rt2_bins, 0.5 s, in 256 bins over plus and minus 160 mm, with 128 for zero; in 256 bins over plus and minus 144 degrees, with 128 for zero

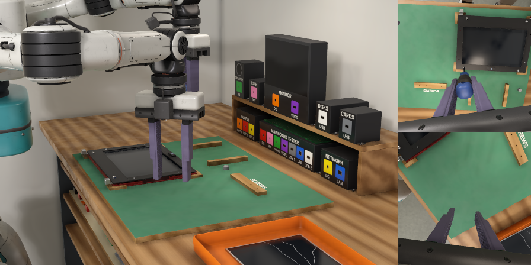R 394 -332 99, 0 0 -100, 82 -57 0, 50. L 499 -85 187, 0 0 -100, -29 96 0, 31. Base. Camera 112 -1463 489, 28 93 -25, 96 -29 -2

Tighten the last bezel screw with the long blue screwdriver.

0 128 128 128 128 128 128 156 128 126 128 128 128 95 254 128 128 128
